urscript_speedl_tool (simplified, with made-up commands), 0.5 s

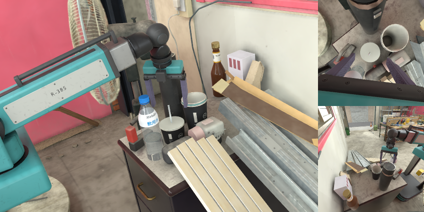R -60 549 1082, -2 98 18, 97 6 -25, 107. Camera 718, -8 45 89, 98 17 0

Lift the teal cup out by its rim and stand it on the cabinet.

speedl(in_tool([0.133, 0.108, -0.013, -0.09, -0.28, -0.11]), a=5)
rq_move(47)
